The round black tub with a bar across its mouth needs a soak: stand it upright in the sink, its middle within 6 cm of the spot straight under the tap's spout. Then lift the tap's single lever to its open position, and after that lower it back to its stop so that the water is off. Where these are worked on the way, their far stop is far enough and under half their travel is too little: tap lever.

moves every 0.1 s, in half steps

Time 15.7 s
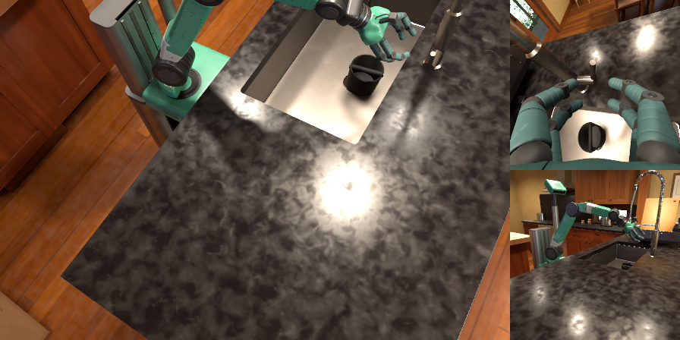C564 R581728451579561495467535412046t518468646i518530646m482530646r482470646e458683470

R516480488505500496500
hold
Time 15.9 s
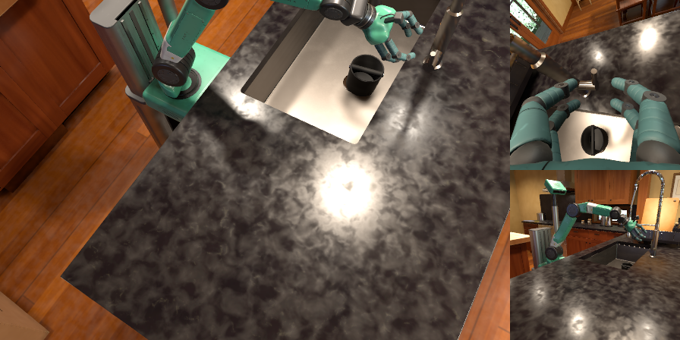C564 R583725449579561496467537413050t518467647i518533647m482533647r482467646e460684469

hold
hold
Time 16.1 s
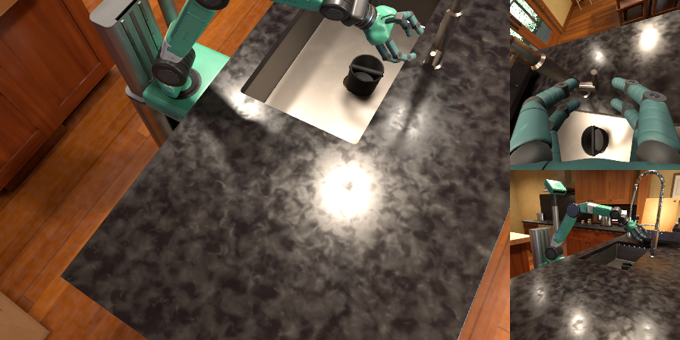C564 R584725449580560496467537413050t518467647i518533647m482533647r482467646e460684469

R519514498t500505500i500495500m500495500r500504501
R539530498
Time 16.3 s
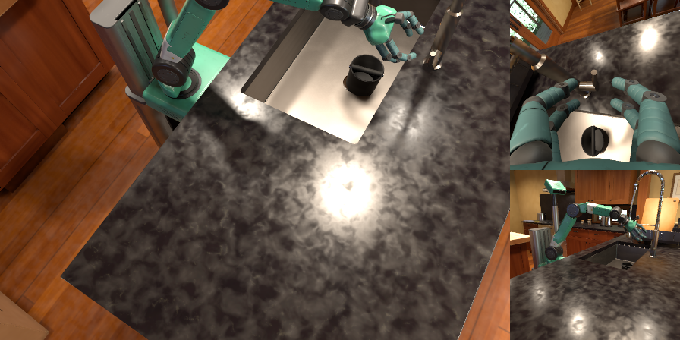C564 R584725449580560496467537413049t518467647i518532647m482533647r482467646e461684469

R555542496t500505500i500495500m500495500r500505500
R556542497500502500500t500506500i500495500m500495500r500506500
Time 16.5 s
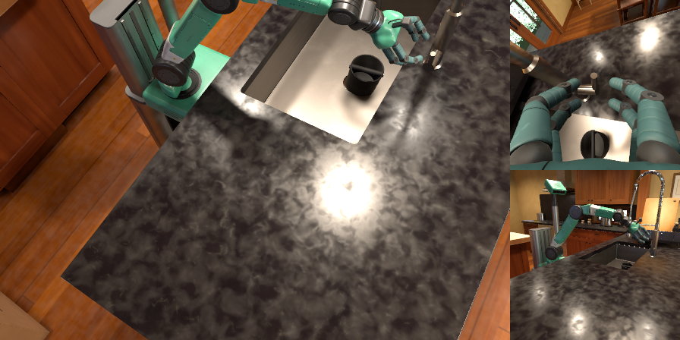C564 R590730449580561496467537413042t518471647i518529647m482529647r482470647e466688468

R550538497t500506500i500495500m500495500r500506500
R549536498t500506500i500495500m500495500r500505500
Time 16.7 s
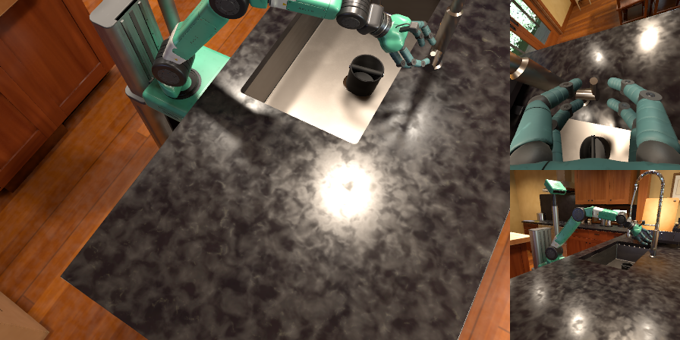C564 R595734449579561495466537414035t518475647i518526647m482526647r482474647e471692468

R539528498t500506500i500495500m500495500r500506500
R529520498t500506500i500495500m500495500r500506500
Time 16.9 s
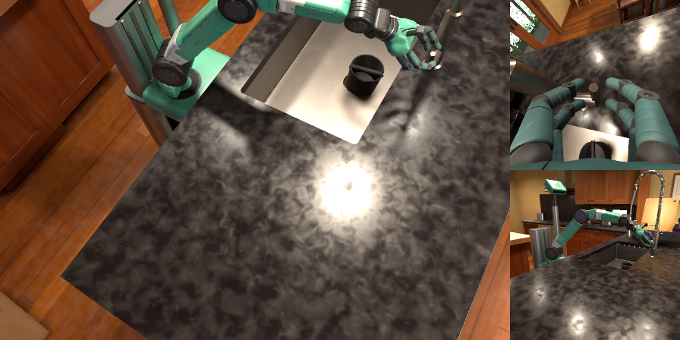C564 R599737448579561495466537414029t518478647i518523647m482523647r482477647e476695467

R514512499t500506500i500495500m500495500r500505500
Rt500506500i500495500m500495500r500506500
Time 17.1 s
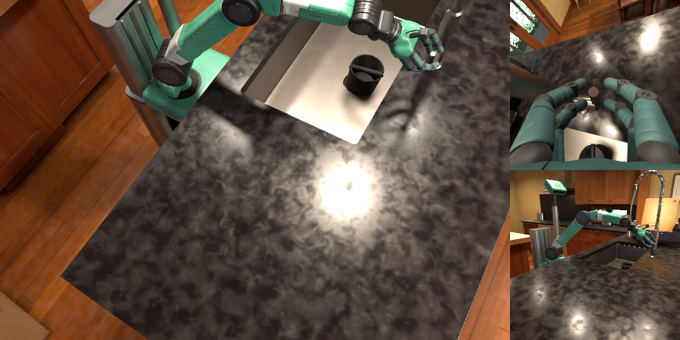C564 R601739448579561495466537414022t518482647i518520647m482521647r482480647e477697467

Rt500505500i500495500m500495500r500506500
Rt500505500i500495500m500495500r500506500
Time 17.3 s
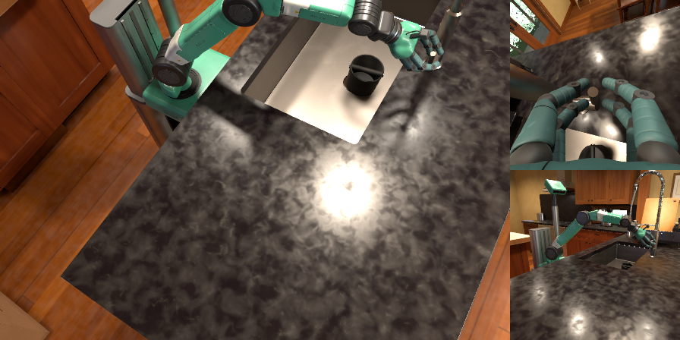C564 R601739448580560495466537414016t518486647i518518647m482518647r482483647e477697467

Rt500505500i500495500m500495500r500506500
Rt500505500i500495500m500495500r500506500
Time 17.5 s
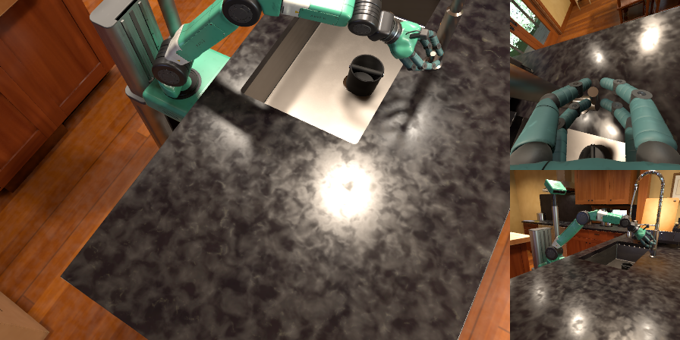C564 R601739448580560495466537414011t518489647i518515647m482515647r482486647e477697467

Rt500505500i500495500m500495500r500506500
Rt500505500i500495500m500494500r500501499
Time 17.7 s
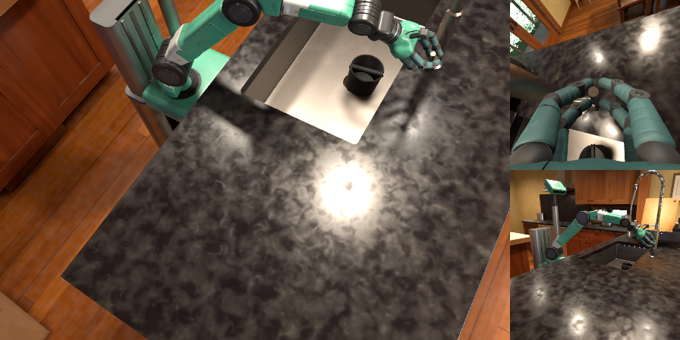C564 R601738448580560495466537414006t518491647i518513647m482513647r482488647e477697467

Rt500504500i500495500m500494500r500500499
Ri500495500m500494500
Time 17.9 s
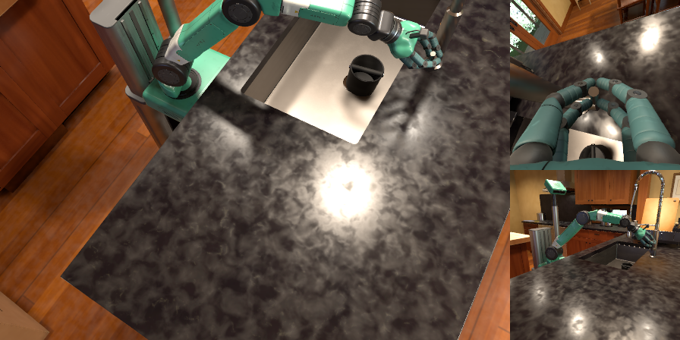C564 R601738448580560495467537414000t518494647i518510647m482510647r482488647e477697467

R497500502m500499499r500502499
R492500506t500512494i500485492m500484492r500518492
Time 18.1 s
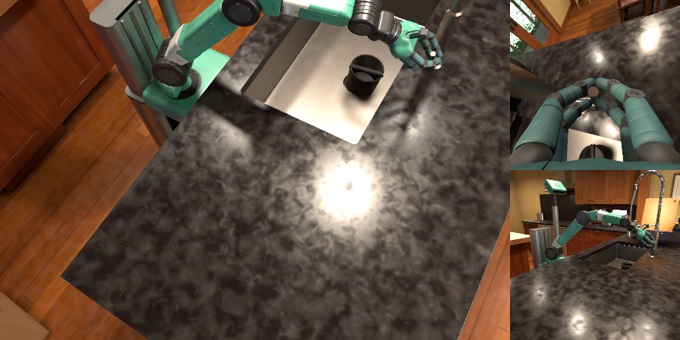C564 R601738448580560495466537414000t518494647i518508647m482508647r482487647e477696467

R483502513t500524485i500470480m500469480r500533481
R472506516t500529480i500463472m500463472r500538474
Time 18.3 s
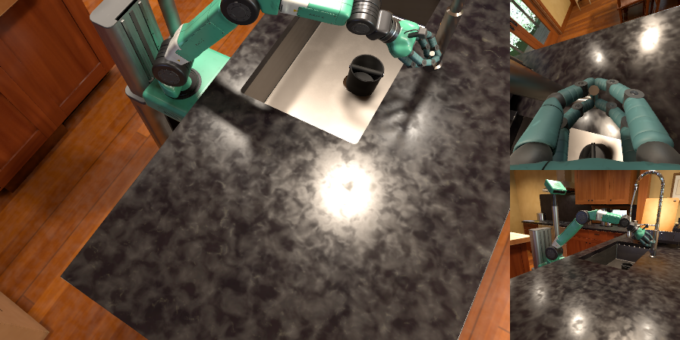C564 R600738449580560495466537413000t519494647i518506646m482507646r482491646e476695468

R465512520t499531478i500462470m500460469r500538472
R463520521m500462471r500535474
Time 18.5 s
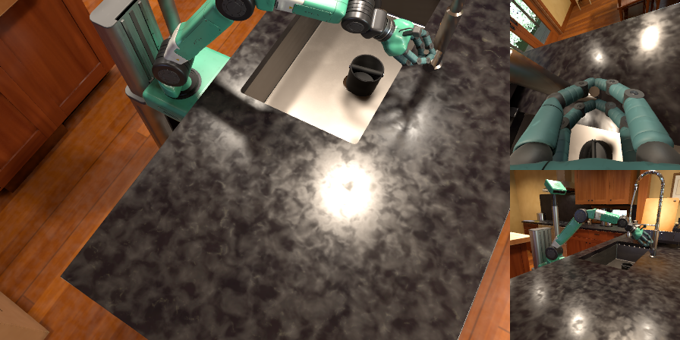C564 R597739451580560495467537413000t519496646i518505645m482505645r482496644e473692469

R463528521
R466536518m500462471
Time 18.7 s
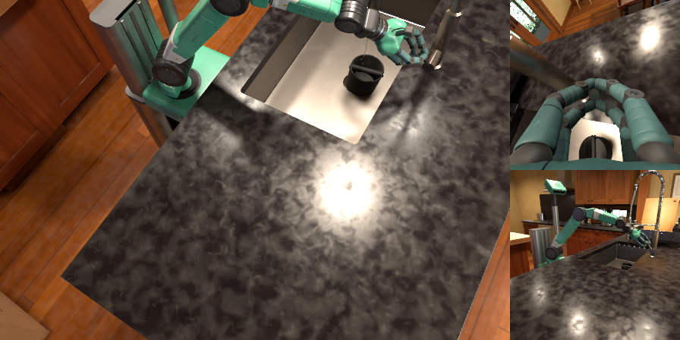C564 R593741453580560495467537413000t519496646i518505645m482505645r482496644e470690470

R474538515
R481536512
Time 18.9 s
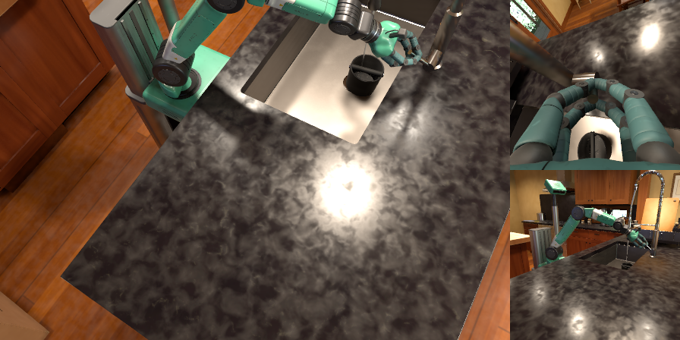C564 R590745455580560495467537414000t519496646i518505645m482505645r482496644e468688471

R488530507t500529480
R494526505
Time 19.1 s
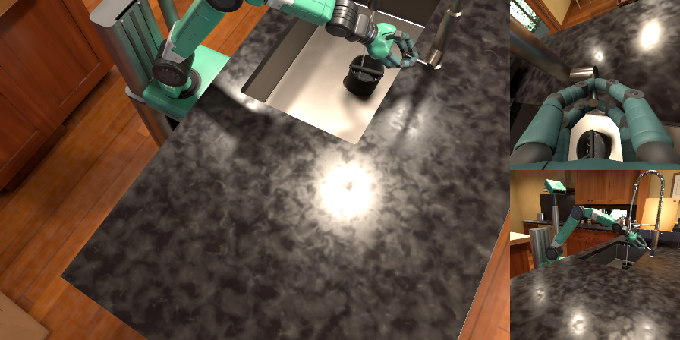C564 R589747456580560495467537414000t519496646i518505645m482505645r482496644e467688471

R497516502
hold
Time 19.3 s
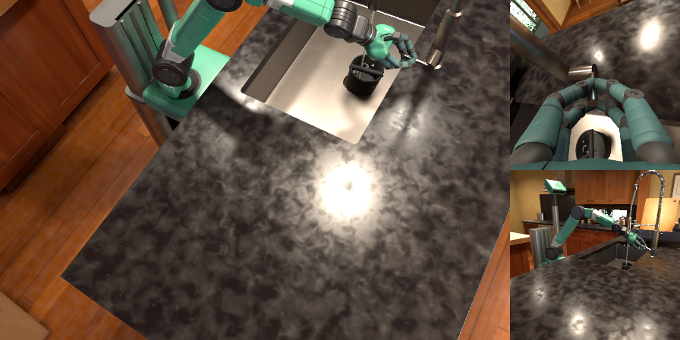C564 R588748456580559495467538414000t520496646i518505645m482505645r482496644e467688471

hold
hold
